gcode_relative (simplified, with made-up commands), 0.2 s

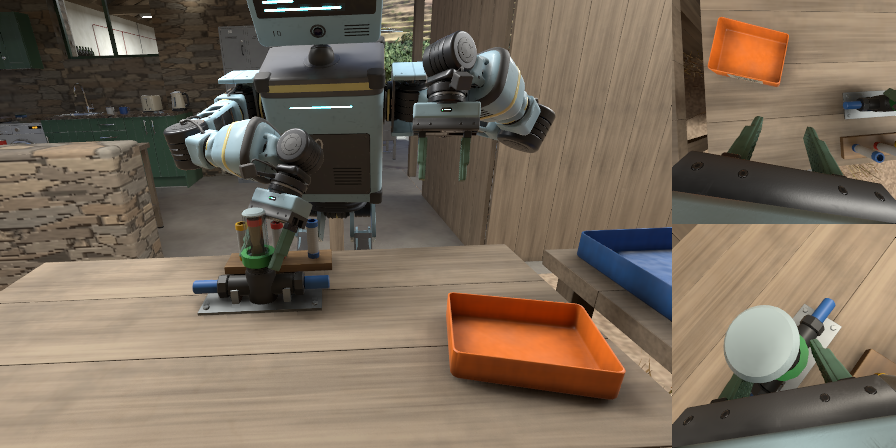R 622 -53 87, 49 -31 -82, -54 -84 -1, 71. L 543 270 220, 38 -5 -92, -14 -99 0, 58. Camera 1199 157 380, -92 -11 -36, -11 99 -3

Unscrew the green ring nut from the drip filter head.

T1 G91 G1 X0.5 Y1.3 Z0.5 A0.1 B-0.2 C-18.4 S70.9
